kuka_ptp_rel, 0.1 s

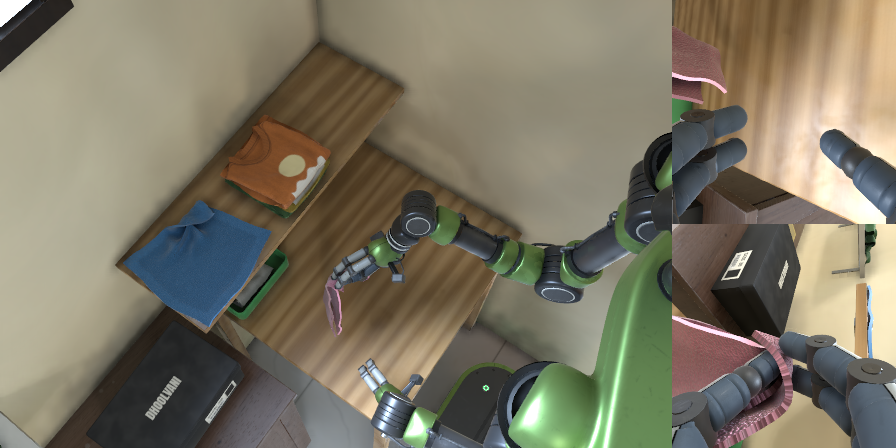R joints -19 6 112 22 -96 -34, 540 78 1090, 44 83 -34, 22 27 94, 0, tips 0 -9 146, 12 6 148, -12 6 146. L joints 9 -27 117 18 -89 -24, 384 166 892, 66 -39 -65, -70 0 -71, 46, tips 0 32 145, 12 -31 146, -12 -31 146. Torso joints 735. Base. Camera 183 499 2493, 28 -34 -90, -81 -58 -4

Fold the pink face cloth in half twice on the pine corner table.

R: PTP_REL {A1 0.53, A2 0.08, A3 -1.03, A4 0.36, A5 -0.38, A6 -2.28}
L: PTP_REL {A1 0.04, A2 0.01, A3 0.01, A4 -0.14, A5 -0.07, A6 0.14}
L: GRIP(45.3)
